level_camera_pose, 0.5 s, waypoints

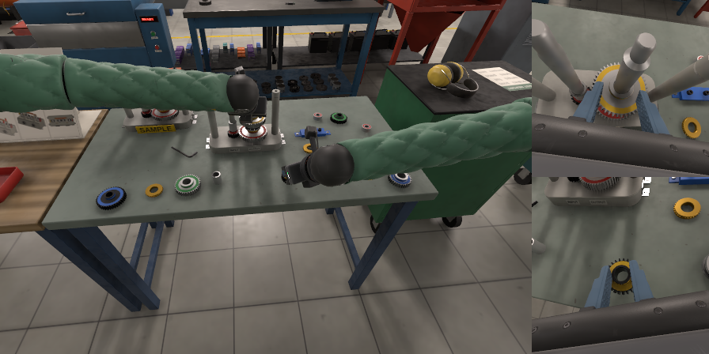R 71 510 516, -31 71 64, 90 1 43, 26. L -49 453 720, 6 71 71, 100 0 -8, 48. Base. Head -6 45. Camera 578, 0 72 69, 100 0 0
R518627379469571564590501543026 L488613430506571571600500492048 B500500500 E500500

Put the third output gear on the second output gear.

R499603401475571566593500536000 L458618395513571569598500481055
